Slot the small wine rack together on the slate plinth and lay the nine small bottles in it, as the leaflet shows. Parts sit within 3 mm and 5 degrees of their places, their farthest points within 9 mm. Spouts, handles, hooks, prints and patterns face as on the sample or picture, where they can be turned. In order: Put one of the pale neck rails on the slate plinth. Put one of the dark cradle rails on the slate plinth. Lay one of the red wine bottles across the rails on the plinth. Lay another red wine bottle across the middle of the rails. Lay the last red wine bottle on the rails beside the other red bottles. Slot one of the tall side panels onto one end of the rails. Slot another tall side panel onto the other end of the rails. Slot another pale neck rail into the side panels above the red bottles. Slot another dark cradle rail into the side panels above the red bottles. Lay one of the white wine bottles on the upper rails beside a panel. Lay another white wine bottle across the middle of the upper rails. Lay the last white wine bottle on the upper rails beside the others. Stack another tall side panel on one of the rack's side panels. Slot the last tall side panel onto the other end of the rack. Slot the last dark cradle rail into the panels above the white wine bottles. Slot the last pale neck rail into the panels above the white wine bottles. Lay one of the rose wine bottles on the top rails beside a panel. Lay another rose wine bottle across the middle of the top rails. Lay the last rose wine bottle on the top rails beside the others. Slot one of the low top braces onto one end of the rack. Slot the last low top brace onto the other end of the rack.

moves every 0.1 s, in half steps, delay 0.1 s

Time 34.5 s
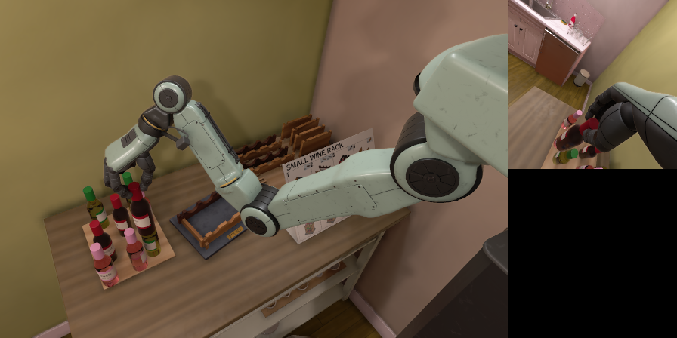C544 R434660392499600501410499457018t520538648i531574649m508576650r487551568e512660380

R547592481498490496500
R539594485498490499500
R537594489500492500500
R536594490500492500500
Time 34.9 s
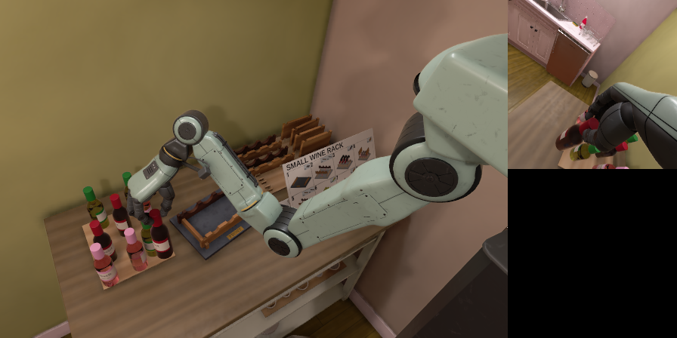C544 R443681388500600500413500450018t520538648i531574649m508576650r487551568e527671373

R531588494500492500500
R525578495500494500500
R518562495500496500500t501529488r500501500
R509548497
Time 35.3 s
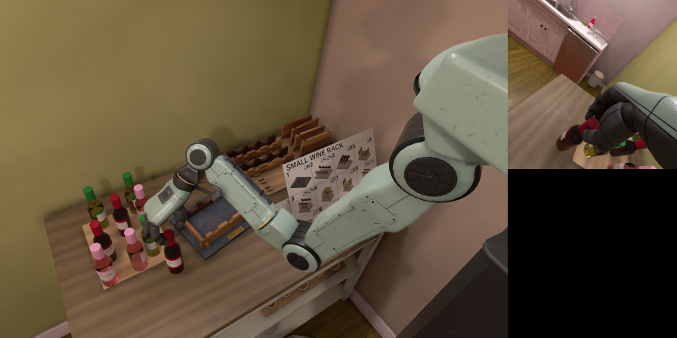C544 R450700387500600500416500446018t520538648i531574649m508576650r487551568e538677368

R504536498500498500500
R503526499
R500518500
R500512500t501523493i498489497m499487495
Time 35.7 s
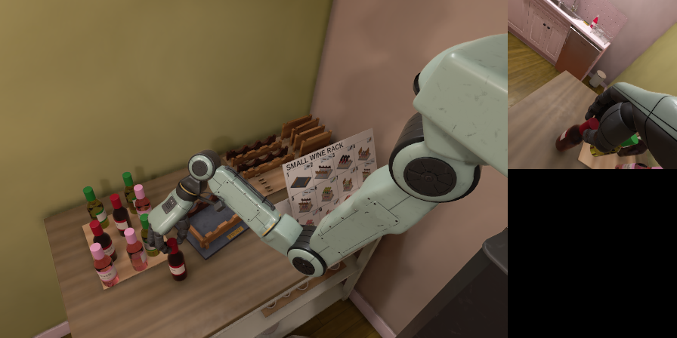C544 R451708387500600500417500445018t520538648i531574649m508576650r487552567e542679366

Rt500508498i499496499m500495498
Rt500499500i500501500m500501500
R500500500
Ri500501500m500501500
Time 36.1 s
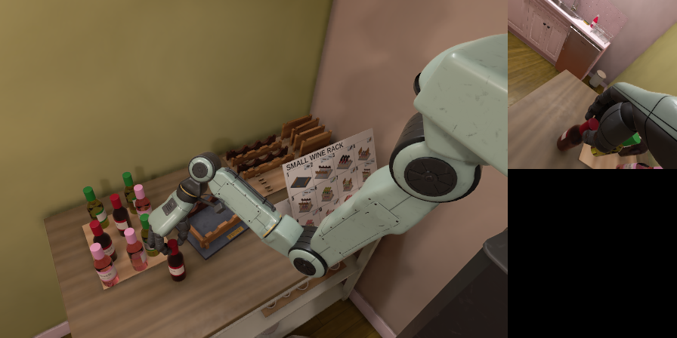C544 R450709387500600500417500445022t519536648i531575650m508577650r487552567e543679365

Rt500500499i500501500m500501500
Rt500498500i500503500m500503500
Rt500493500i500508500m500507500r500498503
Rt500491500i500509500m500508500r500499506
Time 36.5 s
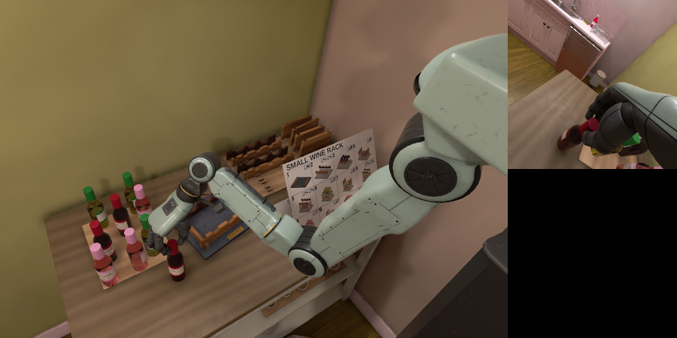C544 R450709387500600500417500445025t520534648i531578650m508580650r487552568e542679365

Rt500494500i500505500m500504500r500499506
Rr500499507
Rt500500501m500499500r500499506
Rr500498505
